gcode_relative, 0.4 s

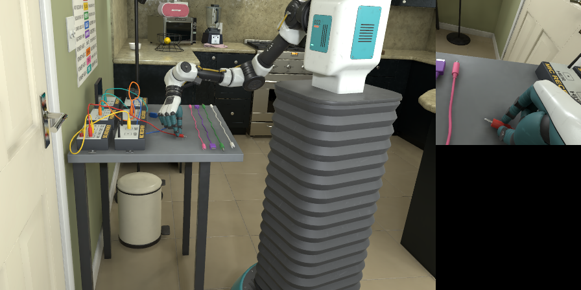R 411 -325 868, -18 23 -96, 73 69 3, 0, tips 15 38 124, 16 58 126, 7 44 67, -10 42 59, -22 40 54. Base. Camera 914 994 1338, -43 -84 -34, -90 44 6

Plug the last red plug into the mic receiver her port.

G91 G1 X9.3 Y20.4 Z0.9 A3.3 B2.7 C-6.2 S0.0
M100 (thumb) -0.4 2.5 -0.1
M100 (ring) 0.0 0.0 -1.0
M100 (little) -0.3 0.0 -1.1
